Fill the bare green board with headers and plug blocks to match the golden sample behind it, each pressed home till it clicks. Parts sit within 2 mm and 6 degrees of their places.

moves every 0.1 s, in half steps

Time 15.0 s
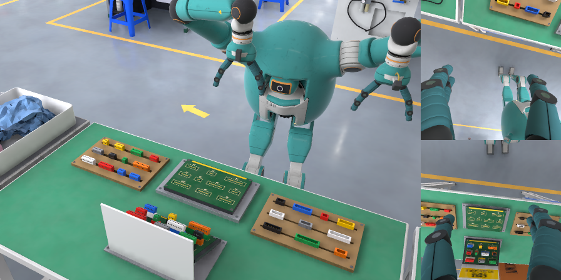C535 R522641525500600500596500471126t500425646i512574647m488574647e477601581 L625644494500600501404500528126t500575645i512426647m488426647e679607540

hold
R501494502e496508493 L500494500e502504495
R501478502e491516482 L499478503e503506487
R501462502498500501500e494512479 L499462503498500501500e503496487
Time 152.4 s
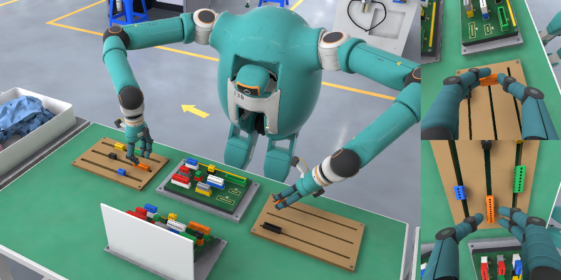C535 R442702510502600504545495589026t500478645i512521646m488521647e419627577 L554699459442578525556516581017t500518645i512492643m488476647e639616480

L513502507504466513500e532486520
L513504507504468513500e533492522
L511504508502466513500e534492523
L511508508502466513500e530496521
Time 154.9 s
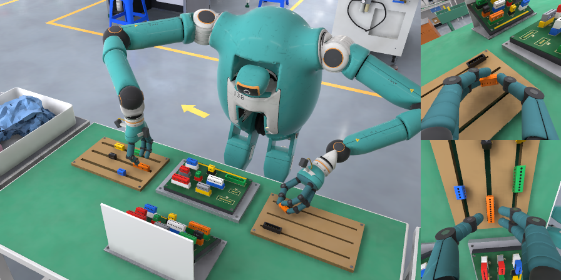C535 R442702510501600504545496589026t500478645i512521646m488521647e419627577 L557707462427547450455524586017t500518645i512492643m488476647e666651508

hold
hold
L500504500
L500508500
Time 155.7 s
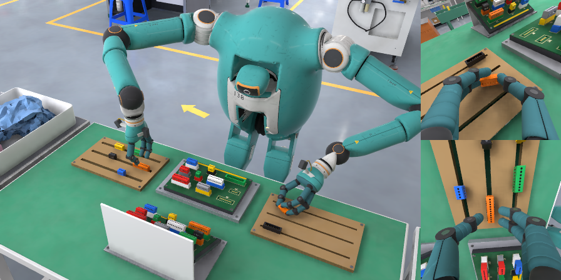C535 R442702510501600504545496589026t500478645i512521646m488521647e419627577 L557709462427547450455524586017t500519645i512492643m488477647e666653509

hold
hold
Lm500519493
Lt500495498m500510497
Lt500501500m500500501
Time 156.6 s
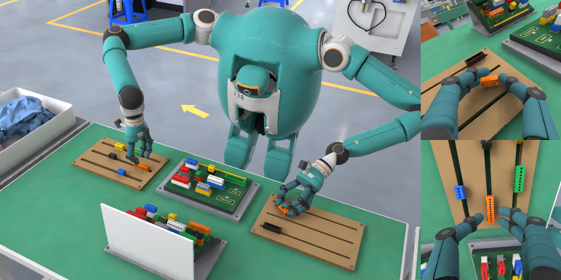C535 R442702510501600504545496589026t500478645i512521646m488521647e419627577 L557709462427547450455524586025t500523645i512489643m488473647e666653509

Lt500511500i500481503m500491500
Li500483503m500495500
Lt500505500i500489502m500499500
Li500494501
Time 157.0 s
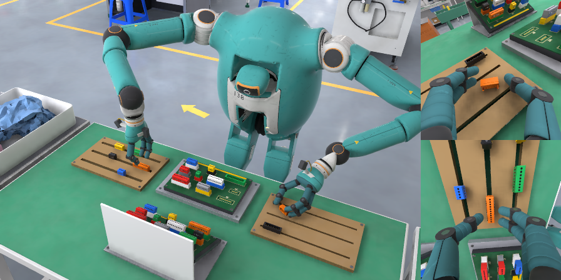C535 R442702510501600504545496589026t500478645i512521646m488521647e419627577 L557709462427547450455524586047t500533645i512471646m488467647e666653509

hold
Li500498500
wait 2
L500500500503500496500
L500498500505500493500
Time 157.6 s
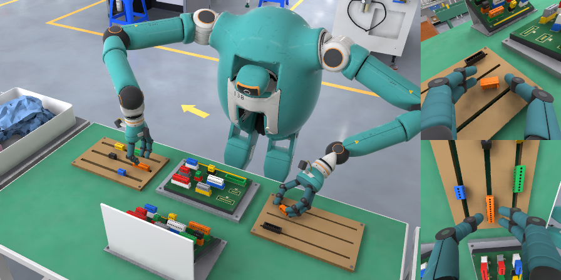C535 R442702510501600504545496589026t500478645i512521646m488521647e419627577 L557709462428549450456523587048t500533645i512468646m488467647e666652508

L498496501508500489500
L496494502512500483500
L497492499515502477500
L499490498518502473500
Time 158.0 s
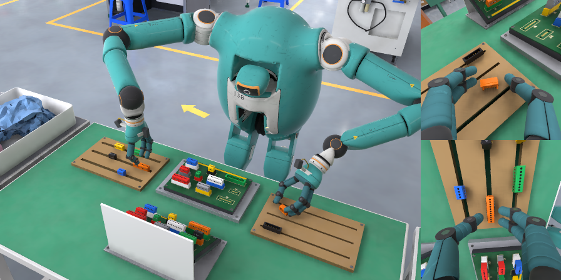C535 R442702510501600504545496589026t500478645i512521646m488521647e419627577 L557708462436563456459521589048t500533645i512468646m488467647e662643500

L499490498519500471500
L499490498521500470500
L497490499522500471500
L497492499522500471500
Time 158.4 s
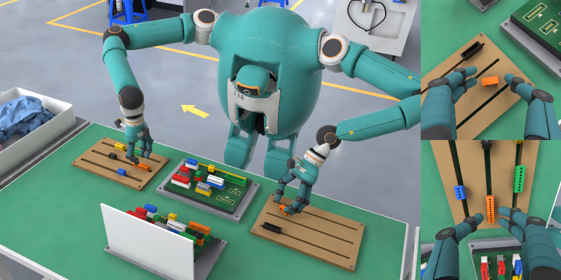C535 R442702510501600504545496589026t500478645i512521646m488521647e419627577 L557706462452581466463516591048t500533645i512468646m488467647e655632491

L498492501521502470500
L497490499521502470500
L497492499522500471500
L495492498522500471500
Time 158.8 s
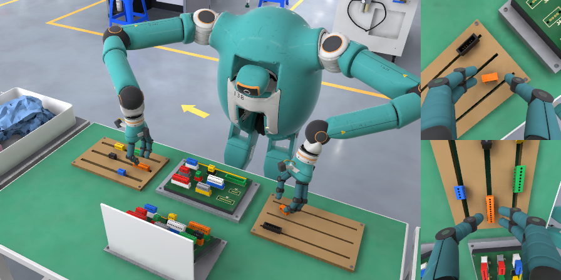C535 R442702510501600504545496589026t500478645i512521646m488521647e419627577 L557705462471593480466509594048t500533645i512468646m488467647e646629484

L495492498519500471500
L494492496519500471500e443492470
L495494494518500473500
L495494494517500476500
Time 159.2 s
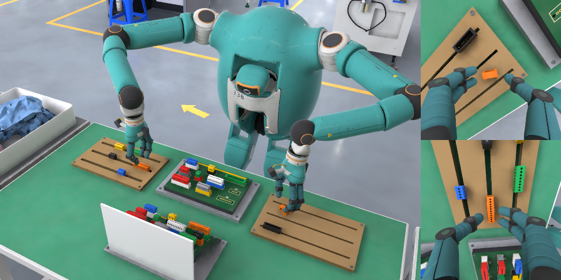C535 R442702510501600504545496589026t500478645i512521646m488521647e419626577 L556703461491599494468503595048t500533645i512468646m488467647e634628477

L496500496515500477500
L496500496511500481500
L496500497509500487500
L498500496504500491500
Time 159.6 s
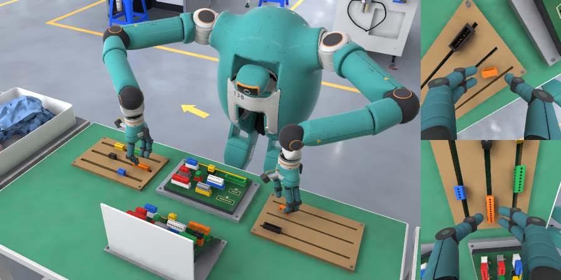C535 R442702510501600504545496589026t500478645i512521646m488521647e419626577 L556703460503600503468499595048t500533645i512468646m488467647e625629474

L499498498503500496500
L500500500502500499500
L500500500
hold
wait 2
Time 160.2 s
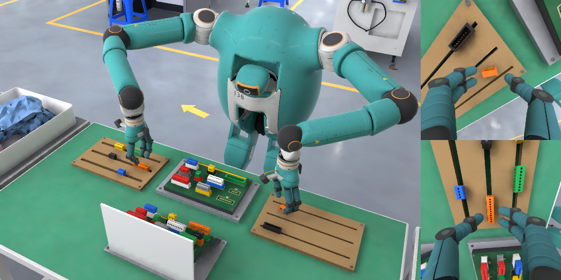C535 R442702510501600504545496589026t500478645i512521646m488521647e419626577 L556703460505600503468498595048t500533645i512468646m488467647e624629474

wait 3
L499506498
L501510497
L502512499498500501500
L500512500
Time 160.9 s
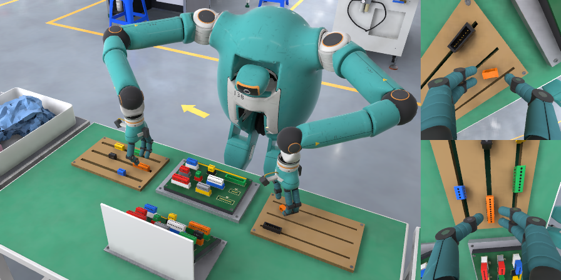C535 R442702510501600504545496589026t500478645i512521646m488521647e419626577 L556705460504600503468499595048t500533645i512468646m488467647e624630474

L500510500
L500510500
L500512500
L500512500
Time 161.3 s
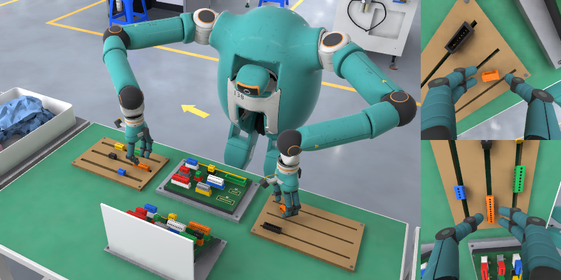C535 R442702510501600504545496589026t500478645i512521646m488521647e419626577 L556707460504600503468499595048t500533645i512468646m488467647e624631474

L500510500
L500510500
L500512500
L500510500
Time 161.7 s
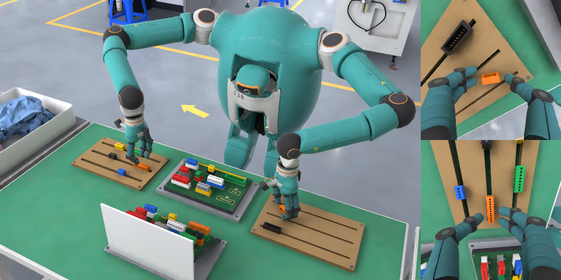C535 R442702510501600504545496589026t500478645i512521646m488521647e419626577 L556710460504600503468499595048t500533645i512468646m488467647e623632474

L500506500
hold
Li500499501
hold
Lt500495500i500504501m500505500
Lt500488500i500512500m500512500
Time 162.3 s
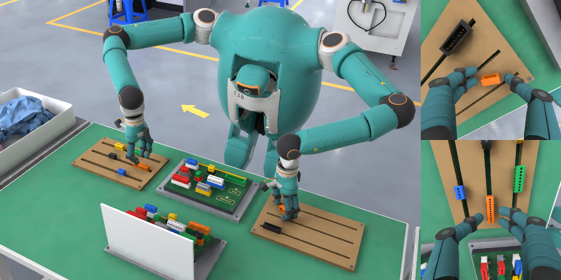C535 R442702510501600504545496589026t500478645i512521646m488521647e419626577 L556710460504600502468499595045t500531645i512469647m488469647e623633474

Li500512500m500512500
Lt500490500i500512500m500512500
Lt500497499i500502499m500502499
Lt500492497i500503499m500506498
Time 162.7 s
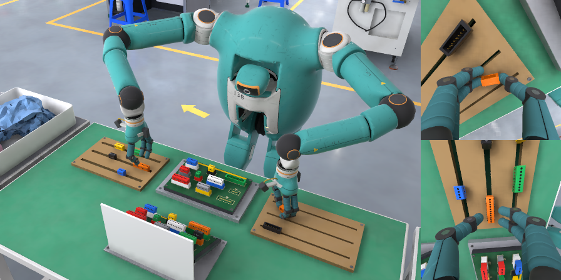C535 R442702510502600504545495589026t500478645i512521646m488521647e419626577 L556711460504600502468499595027t500522645i512479646m488477647e623633474

Lt500487495i500507497m500511496
L500500500t500486495i500509497m500513496
Lt500486495i500509497m500515495
Lm500516495
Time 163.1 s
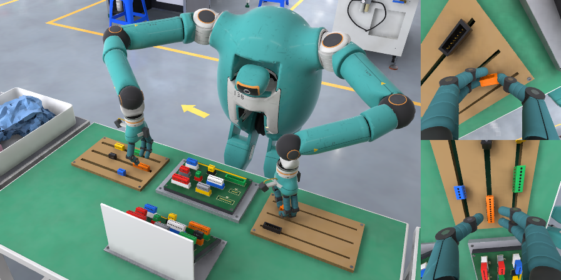C535 R442702510501600504545496589026t500478645i512521646m488521647e419626577 L556711460504600503468499595019t500519644i512488643m488476647e623633474

Lm500517495
hold
Li500501500
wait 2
L500496500
L500490500
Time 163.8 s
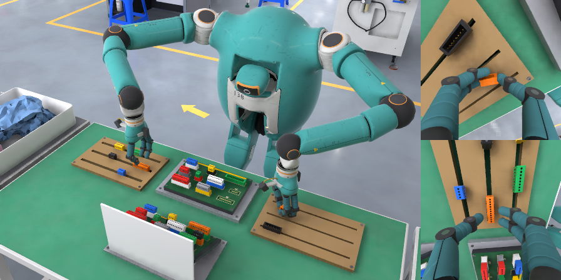C535 R442702510501600504545496589026t500478645i512521646m488521647e419626577 L556710460504600503468499595018t500518644i512490643m488476647e623633474

L500482500
L500478500499498503500t500488496m500519494
L500476500494496510500
L503476501488492517500
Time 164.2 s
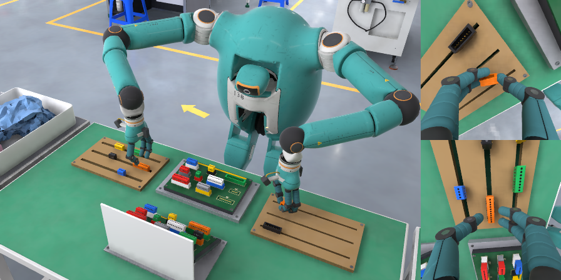C535 R442702510502600504545496589026t500478645i512521646m488521647e419626577 L556705460499600499466501594018t500518644i512490643m488476647e626630475

L505476502485490523500
L507474501481488525500
L516478501481488525500
L524484499479488526500
